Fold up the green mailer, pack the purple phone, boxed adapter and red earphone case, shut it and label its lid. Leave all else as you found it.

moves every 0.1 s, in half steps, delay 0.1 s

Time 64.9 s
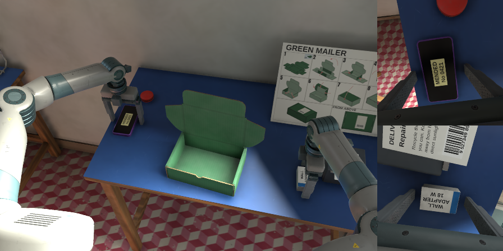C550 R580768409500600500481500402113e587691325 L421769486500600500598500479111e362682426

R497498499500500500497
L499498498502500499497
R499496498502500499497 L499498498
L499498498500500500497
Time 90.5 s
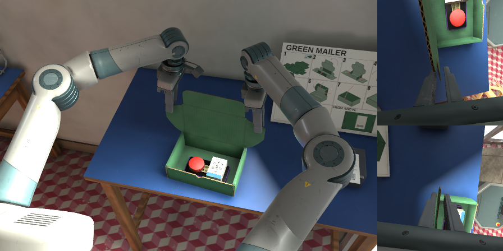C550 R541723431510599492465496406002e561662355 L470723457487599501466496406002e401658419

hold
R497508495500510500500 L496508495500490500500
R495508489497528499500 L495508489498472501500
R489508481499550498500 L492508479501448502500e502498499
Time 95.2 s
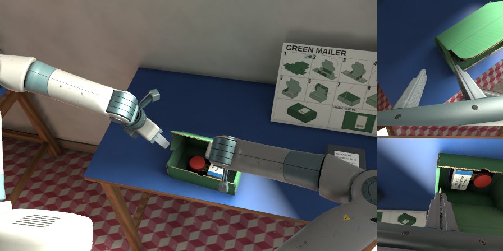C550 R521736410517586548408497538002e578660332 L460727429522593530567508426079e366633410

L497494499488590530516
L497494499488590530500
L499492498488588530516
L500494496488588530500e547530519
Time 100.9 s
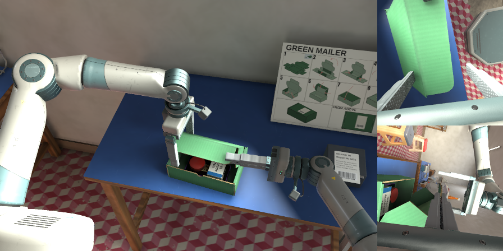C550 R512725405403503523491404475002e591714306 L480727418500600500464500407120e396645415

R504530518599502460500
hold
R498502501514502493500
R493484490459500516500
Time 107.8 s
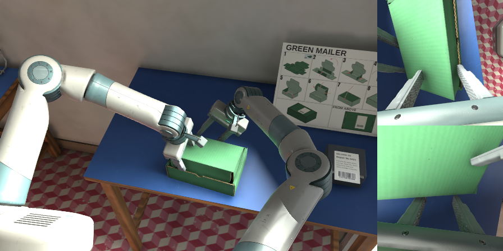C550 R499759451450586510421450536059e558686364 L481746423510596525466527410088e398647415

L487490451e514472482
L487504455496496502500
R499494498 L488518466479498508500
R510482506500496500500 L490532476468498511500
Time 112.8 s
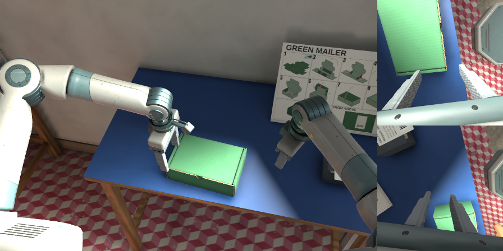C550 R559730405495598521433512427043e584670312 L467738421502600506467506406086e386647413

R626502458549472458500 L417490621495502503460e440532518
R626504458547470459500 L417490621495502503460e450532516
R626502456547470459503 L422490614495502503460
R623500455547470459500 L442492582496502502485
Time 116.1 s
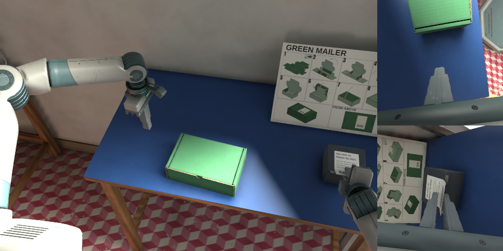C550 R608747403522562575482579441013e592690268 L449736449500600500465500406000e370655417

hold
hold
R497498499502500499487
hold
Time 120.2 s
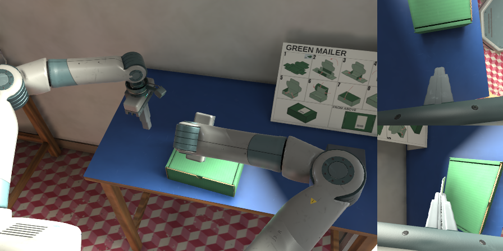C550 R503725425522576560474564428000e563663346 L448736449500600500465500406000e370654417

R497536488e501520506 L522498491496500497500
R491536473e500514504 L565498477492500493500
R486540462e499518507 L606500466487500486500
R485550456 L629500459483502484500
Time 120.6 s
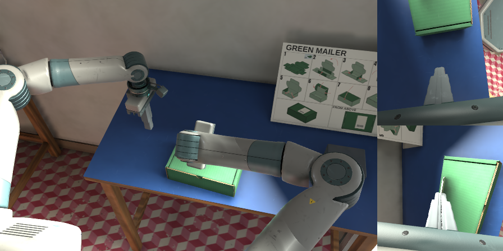C550 R502731423522576561474565428000e563666346 L454736448502600498465499406000e376656418

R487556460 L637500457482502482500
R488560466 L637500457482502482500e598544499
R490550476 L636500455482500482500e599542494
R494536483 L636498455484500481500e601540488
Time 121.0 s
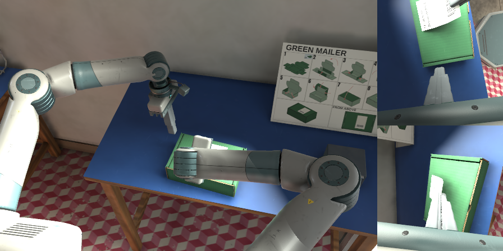C550 R501741417522576561474565428000e563672348 L476737441512599487463492407000e391662418

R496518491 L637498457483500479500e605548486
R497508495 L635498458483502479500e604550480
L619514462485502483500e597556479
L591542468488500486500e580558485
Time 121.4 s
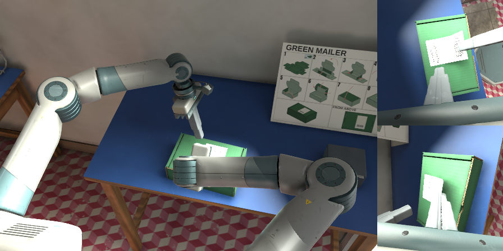C550 R500744416522576561474565428000e563673348 L496737435520596479462488408000e404667416

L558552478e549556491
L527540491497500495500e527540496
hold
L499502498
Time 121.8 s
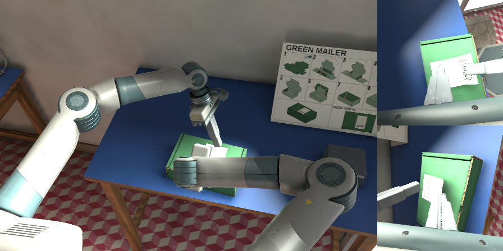C550 R500745415522577561474564428000e563673348 L509744432526593473461485409000e414676414

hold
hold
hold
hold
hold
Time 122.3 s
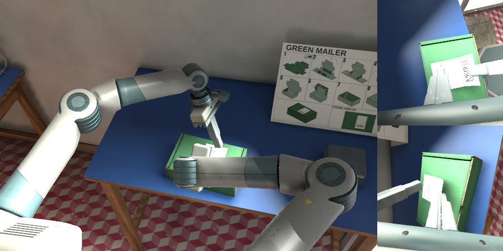C550 R500745415522576561474564428000e563673348 L509744431526593474461485409000e414676414

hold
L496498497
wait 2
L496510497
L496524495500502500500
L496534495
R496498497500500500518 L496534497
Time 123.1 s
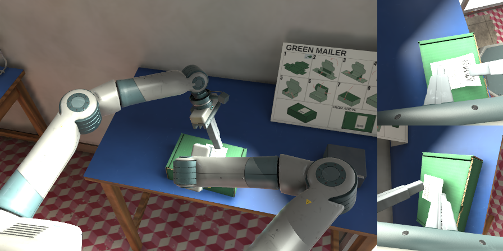C550 R500745415522576561474564428000e563673348 L509746431526593473460485409000e413676414

R497498495500502500500 L497522499
R496496493
R496492491
R493486490499502498500
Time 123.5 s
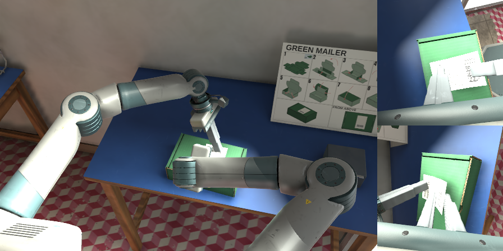C550 R500744415522576561473564428018e563673349 L509750431526593473460485410000e413679415

R487476473496502500500
R487468455492502502508 L496500495
R519464439487500504500 L492478484505498497500
R558464432485500505517e562472414 L487458469513496496500e455448509
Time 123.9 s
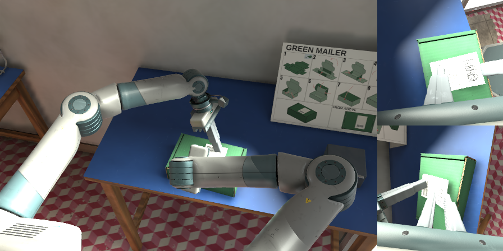C550 R499740409522579558473562426026e564670347 L509749431526593474460486409000e413679415

R590464429483500506500e581478380 L482468453521492492500e435434514
R602464426484500508508e584484363 L477494444524490490500
R605464428481500507500 L481528456519492493500
R607466432481500507508 L488540475
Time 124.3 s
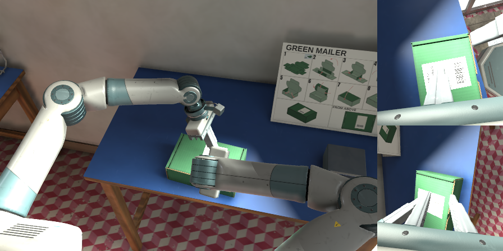C550 R515734397519585550470553421043e577666326 L506747423531594487464499407000e402668417

R607466432481500507500 L496532491
R607466432481502507509 L496514495
R606464430481502507500e539510371 L490480485
R599466434483500506500 L485456469
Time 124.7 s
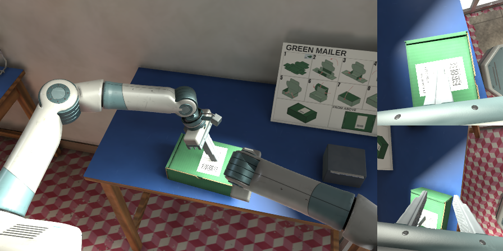C550 R533729386515590541468543416060e587668303 L505750422532594489465500406000e401669417

R570474452487500504500 L480462454
R537484471 L475490445e484478499
L481526456e490502503
L487542478e500516504
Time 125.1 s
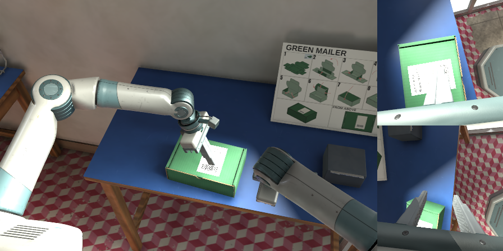C550 R542726380512593535467538413060e589669293 L502747414532594489465500406000e398664417

L494534492e504522505
L498518496e504516503
Le504508500
hold
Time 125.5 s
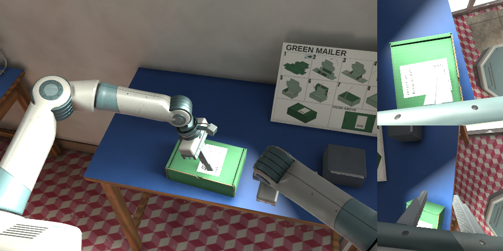C550 R542726380513593535467537413060e589669293 L502750413532594489465501406000e398666417

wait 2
R497498499
L499502498
L499466498
L498422501499500498533
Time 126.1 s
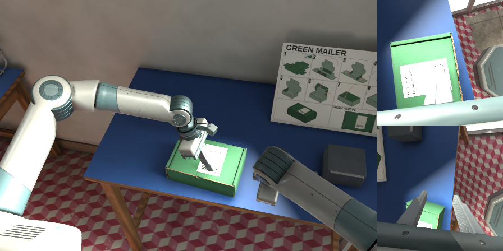C550 R542726380513593535467537413060e589669293 L502750413531594488465500406000e398665417

L492382511e484448490
L484366521499500498540e480442487
L477368536500500500540
L474372546500500500540
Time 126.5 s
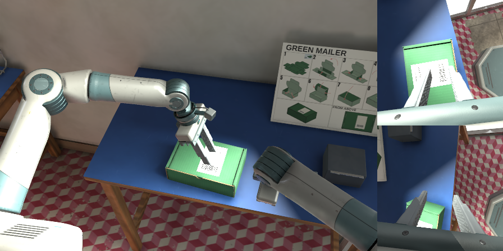C550 R542726380513593535467538413060e589669293 L500731416532594488465500406069e395656415

L471374554500500500540
L470380553500500500540e488464488
L477414536500502500520e495472489
L486452518
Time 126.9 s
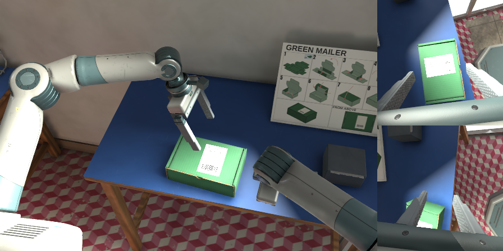C550 R542726380513593535467537413060e589669293 L496711425532594488465500406128e391650413

hold
hold
hold
L496498497
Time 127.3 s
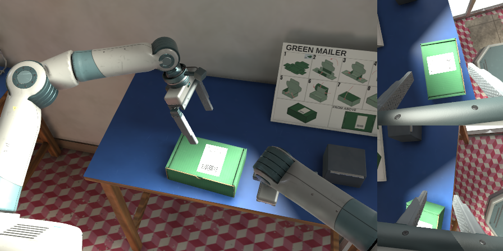C550 R542726380513593535467537413060e589669293 L496710426532594488464500407128e391649413

hold
hold
hold
hold
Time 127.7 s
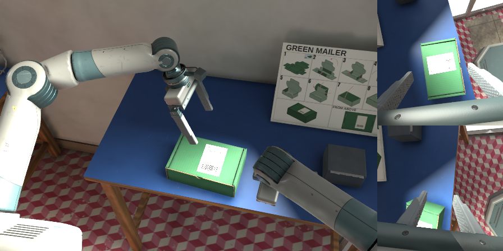C550 R542726380513593535467537413060e589669293 L496710426532594488464500407128e391649413

hold
hold
hold
hold
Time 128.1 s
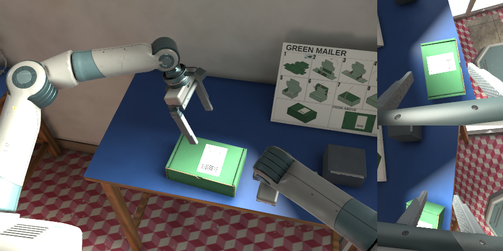C550 R542726380513593535467537413060e589669293 L496710426532594488464500407128e391649413

hold
hold
hold
hold
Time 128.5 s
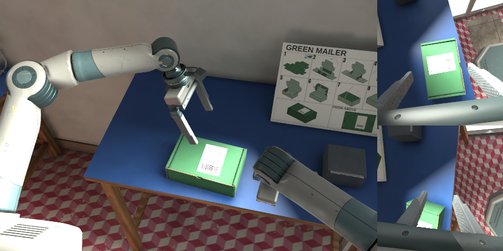C550 R542726380513593535467537413060e589669293 L496710426532594488464500407128e391649413

done
